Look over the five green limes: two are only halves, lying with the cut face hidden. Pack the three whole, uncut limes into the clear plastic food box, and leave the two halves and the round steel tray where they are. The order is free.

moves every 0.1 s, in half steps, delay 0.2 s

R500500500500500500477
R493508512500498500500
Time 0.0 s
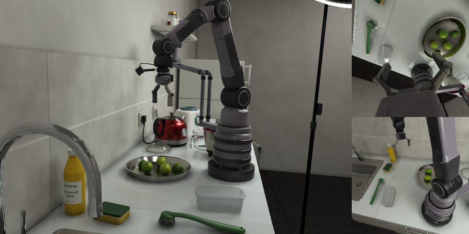C509 R488533515500600500442500581092

R478520532500492500500
R466536555500484500500
R458550575500474500500
R456560585500466500500
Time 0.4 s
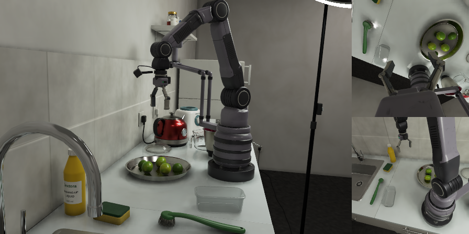C509 R485536519500600500438500579073

R462566586500462500500
R469572585502460501500
R473578584502456501500
R478584578500456500500
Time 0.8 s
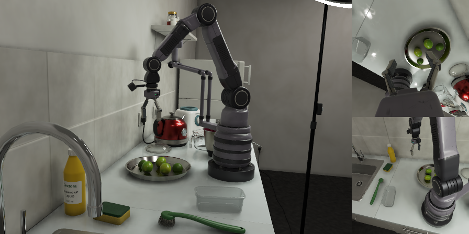C509 R476550538501600500420501560069

R485590572499458502500
R489596567501460503500
R493598558502464501500
R496588546500472500500
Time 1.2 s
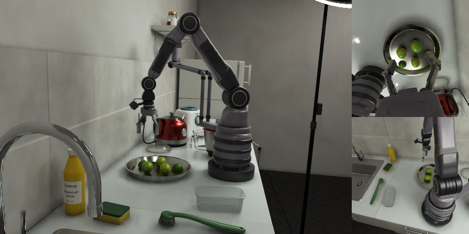C509 R472569555500600499405500531069

R498572532500482500500
R499544517
R500518506502498501500
hold
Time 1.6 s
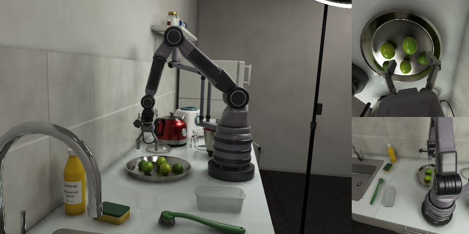C509 R471587564500600500401501513069

hold
R501502498
R503522497
R504546495500502500500
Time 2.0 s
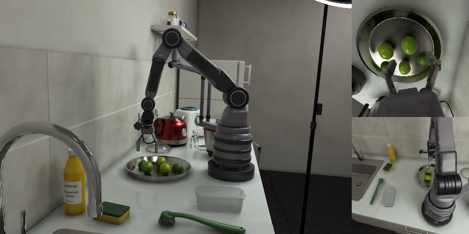C509 R471588564500600500401500513069

R502560496
R501562498
R503548499
R502528501500502500489
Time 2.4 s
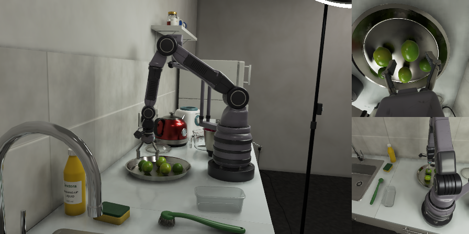C509 R471598563500600500401500514069

R500516500
R498508499
hold
hold
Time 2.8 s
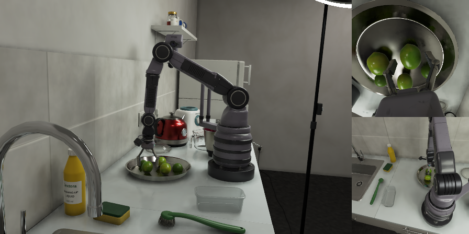C509 R471604563500600500401500515062

R502500501500500500476
hold
hold
hold
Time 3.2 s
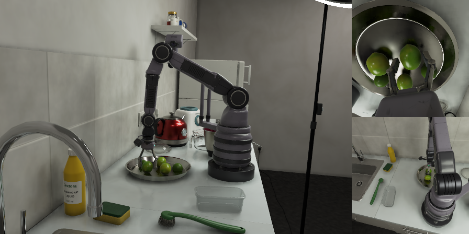C509 R471604563500600500401500515051

hold
hold
R500502500
hold
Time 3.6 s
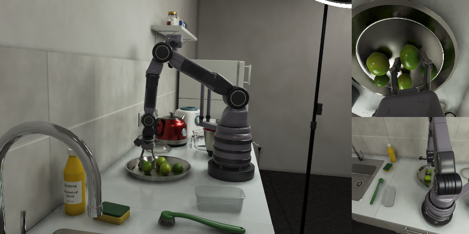C509 R471604563500600500401500515044

hold
R500480500
R500454496
R500424478
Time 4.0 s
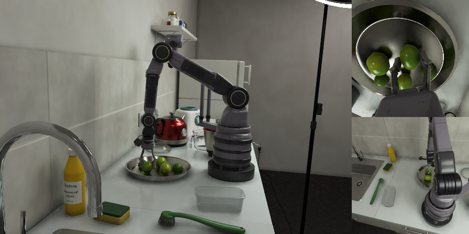C509 R471604563500600500401500515044

R503408458500498500500
R510424428
R519450402498496499500
R529474389
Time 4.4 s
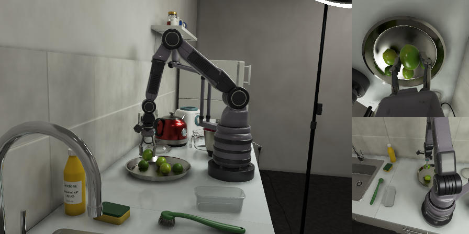C509 R472587556500600500401500514044

R538490384500496500500
R547498387500494500500
R554500392498494499500
R563502396498494499500
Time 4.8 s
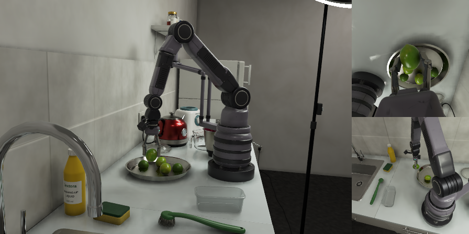C509 R479582532500600501401500511044

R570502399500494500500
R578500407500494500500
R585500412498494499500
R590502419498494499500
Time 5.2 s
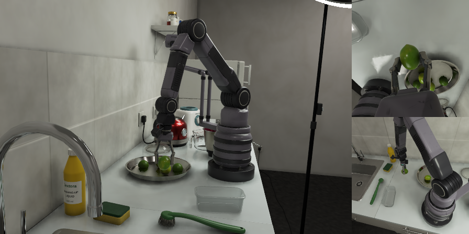C509 R494582509500600501400499506044

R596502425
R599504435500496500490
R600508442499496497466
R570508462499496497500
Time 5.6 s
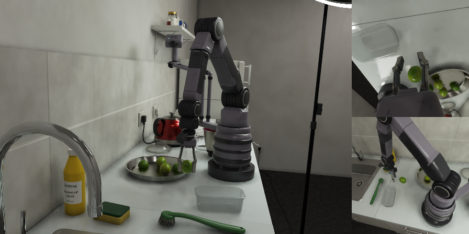C509 R514582492499600500400499503034

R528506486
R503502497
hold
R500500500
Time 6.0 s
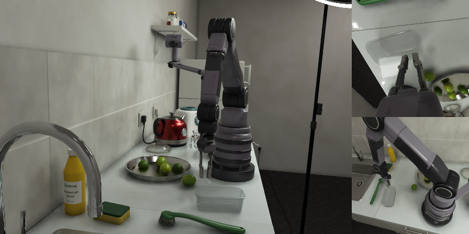C509 R526584486500600500400500500007

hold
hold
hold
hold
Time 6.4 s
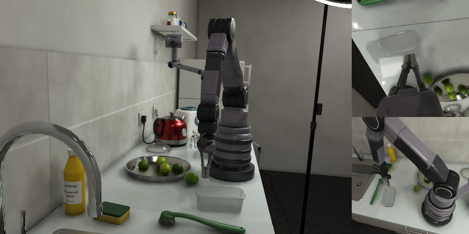C509 R526584486500600500400500500000

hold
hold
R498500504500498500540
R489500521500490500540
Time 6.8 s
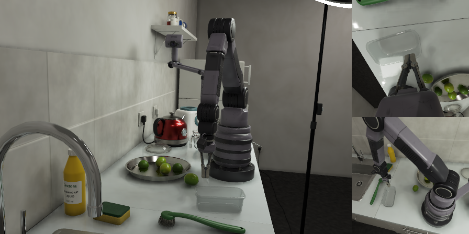C509 R526584486500600500400500500000

R479502541500478500540
R473504558500464500540
R474504567500452500540
R476504568502446501540
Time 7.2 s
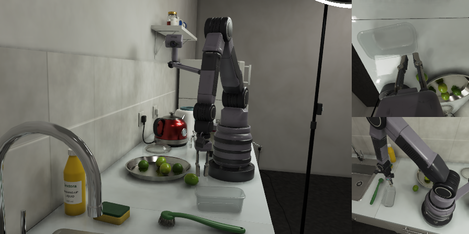C509 R523584492500600500401500488018

R479502565503444499538
R485502563504444495500
R487504562505444493500
R492506562506444492500
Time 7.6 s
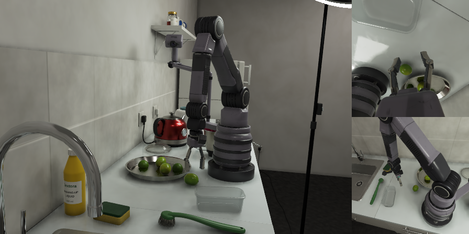C509 R518585507501600501414502449053

R495508565506444490500
R497508568505446487500
R502508568504452484500
R506510563504462484500
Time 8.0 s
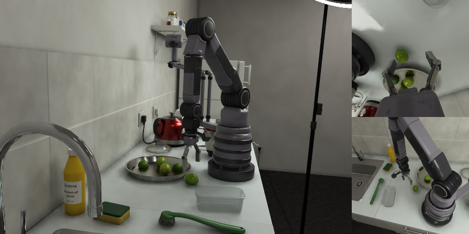C509 R516586521507600507443510419069

R507510551504474486500
R506506528501486492500
hold
hold
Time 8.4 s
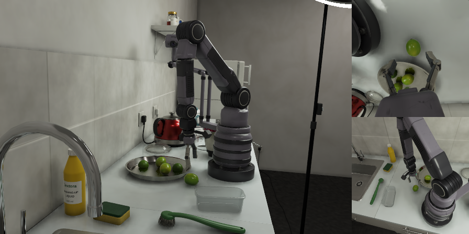C509 R517588533515598512467517407069

hold
R500524500495496507500
R500550500488492512500
R502562501488492514500
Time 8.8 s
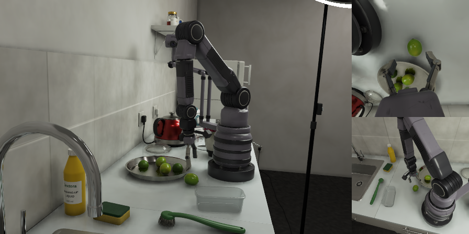C509 R517589534515598512468516407069

R502564501490494513500
R501550503492498510500
R499532502496500505489
R500518500498500504500
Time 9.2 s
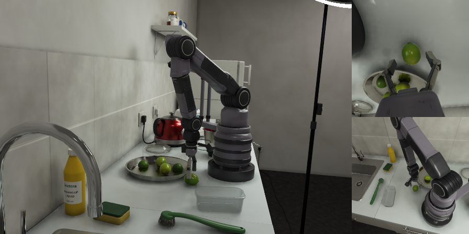C509 R518602534505600504472505404069

R501508498
R500504500
hold
hold
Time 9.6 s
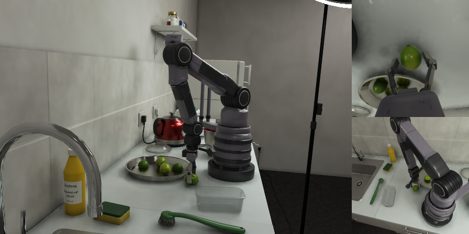C509 R518606534502600503472503404058

R500498500498500499476
hold
R500500500
hold
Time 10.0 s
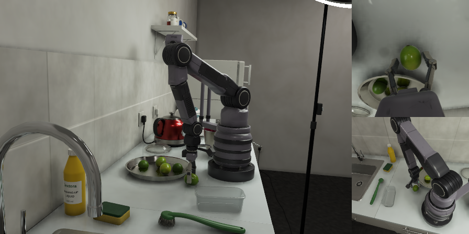C509 R518606534503600502471502404056

hold
hold
hold
hold
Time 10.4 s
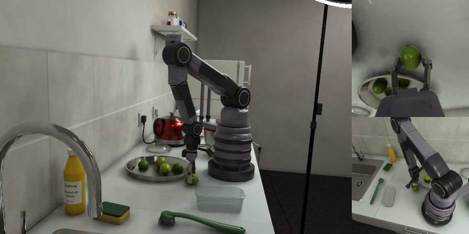C509 R518605534503600502471502404044

R500478500503500497490
R498452495508502492500
R496424479512508488500
R494406463514516488500
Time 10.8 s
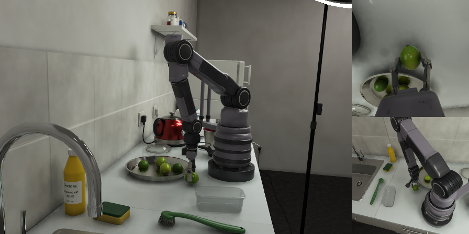C509 R518602534505600504471505404043

R495420444506532500500
R501448429496548514500
R505472426493554517500
R509488428493556512500
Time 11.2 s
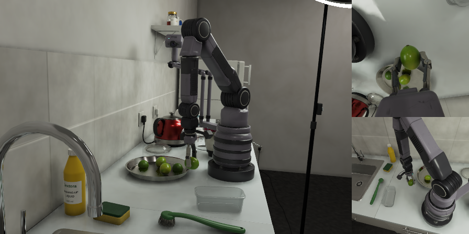C509 R517585524508599508454511412042

R514498430494560508500
R518500432495560507500
R521500433497560503500
R526500433497560501500
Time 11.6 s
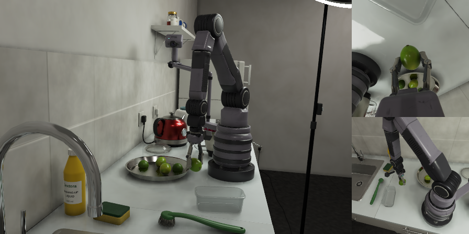C509 R519583508501600502420502440042

R532504429498560499500
R536508429500556500500
R536512435500544500500
R532514448498530499500
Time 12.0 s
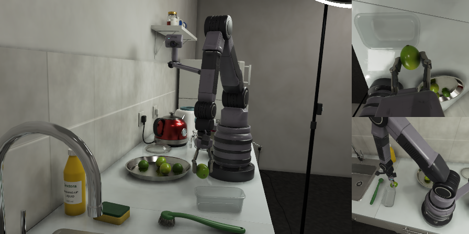C509 R526583493500600500402500481042

R518510473498516499500
R506504492500506500500
hold
hold
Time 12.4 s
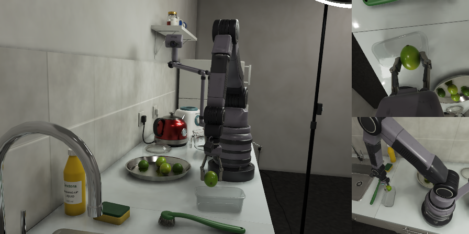C509 R531586484500600500400500500043

R497524503500502500500
R495550507
R496566505500502500500
R499570502
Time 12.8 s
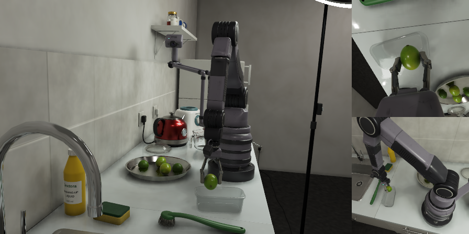C509 R531589484500600500400500501043

R500554500
R500532500
R500518500
R500510500500500500510
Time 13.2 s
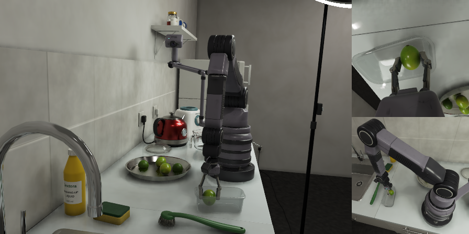C509 R530602484500600500400500502042

R500504500500500500508
hold
hold
hold
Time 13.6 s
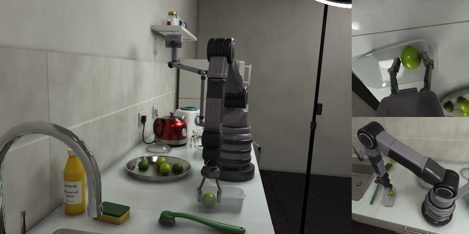C509 R530604484500600500400500502051

hold
R500478500
R497452501
R490422504
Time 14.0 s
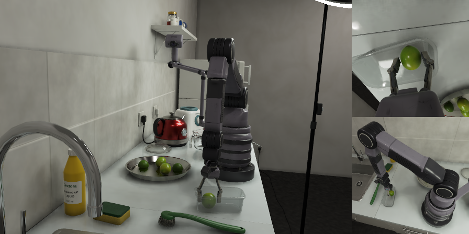C509 R530604484500600500400500502051

R477406514500500500518
R449426539500502500500
R420458562500504500500
R411482578500504500500
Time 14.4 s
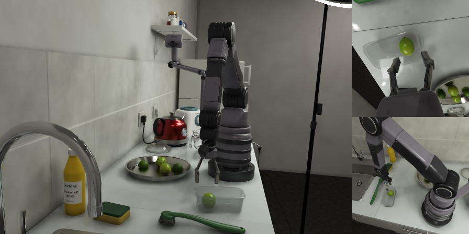C509 R526587487500600500400500502053

R414494587500506500500
R421498595502506501500
R429500603502506501500
R437500608500506500500
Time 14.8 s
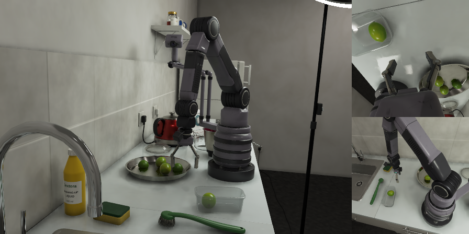C509 R507583505500600500400500506069

R447500612500506500500
R458502617502506501500
R468502619502506501500
R478506621502506496500
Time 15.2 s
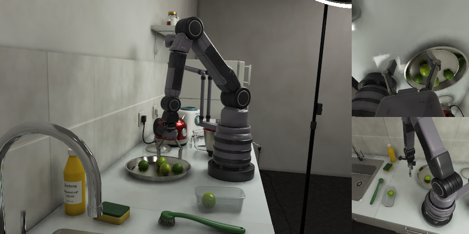C509 R494583529501600500401501511069

R488514616503506493500
R496528594501504492500
R501534561501502492500
R502524531502500494500
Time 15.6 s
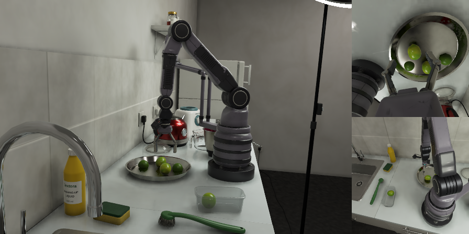C509 R490585554504600501401504515069

hold
R500502500
hold
R500504500
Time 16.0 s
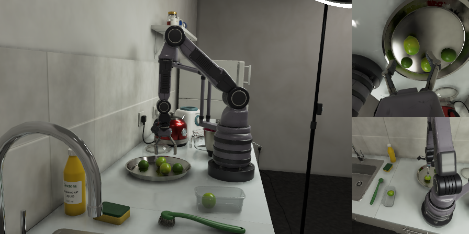C509 R491589560508600501401507516069

R500522500498500504500
R501542498499498508500
R503554499499498508500
R502556501499500508500
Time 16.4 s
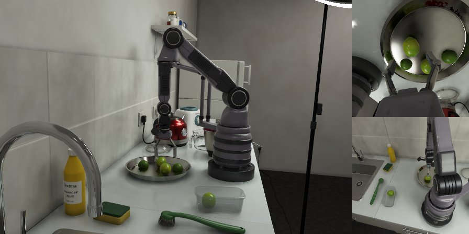C509 R491592560506600501401505515069

R500542500500500506500
R500526500500500504489
R500516500
R500510500
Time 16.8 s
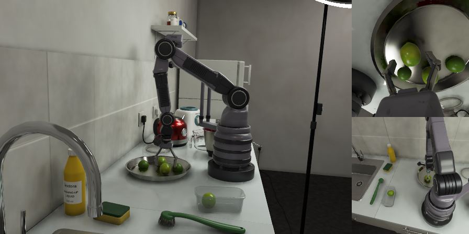C509 R491603560501600500401501515069

hold
hold
R500500500500500500476
hold
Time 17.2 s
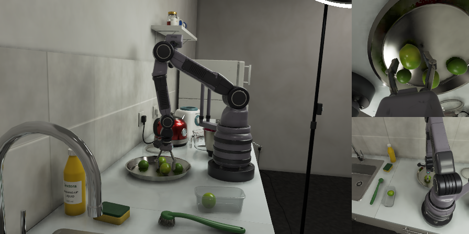C509 R491605560500600500401500515058

hold
hold
hold
hold
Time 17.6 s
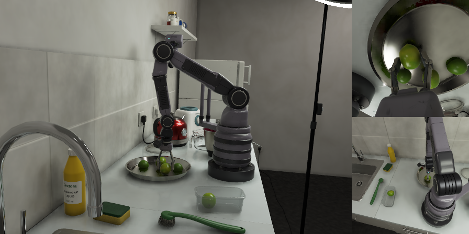C509 R491604560500600500401500515046

hold
hold
R500480500499500497490
R500456496500500496500
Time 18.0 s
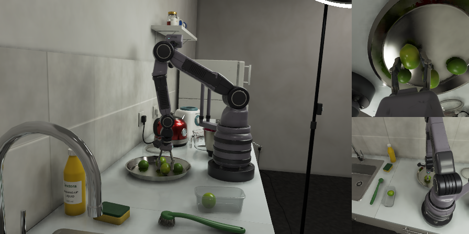C509 R491604560500600500401500515043

R499428482501500492500
R498412462502498490500
R503424432501498498500
R511446405500498506500
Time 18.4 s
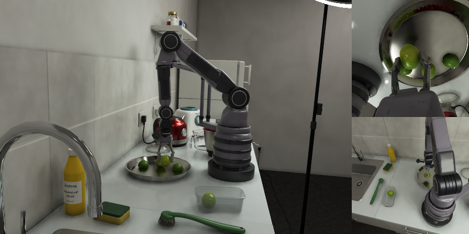C509 R491593557504600501401504515043

R523472393499496508500
R532490388498496506500
R540498389497496503500
R549502393497494501500
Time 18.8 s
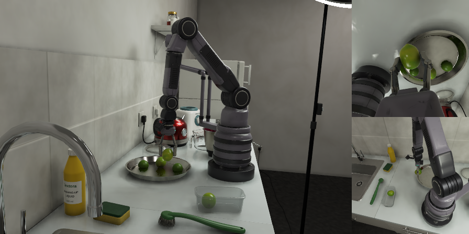C509 R494582536501600501401501512043

R558502397500494500500
R567500402500496500500
R576502406498496499500
R584502414498494499500
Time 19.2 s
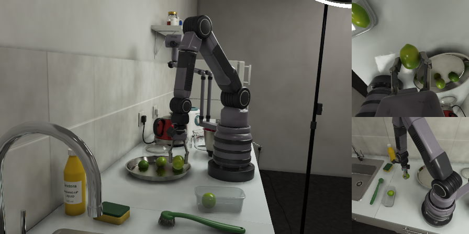C509 R506582513500600501400500508043

R589502422498494499500
R595502429498496499500
R600504438501496498500
R600508447501496498500
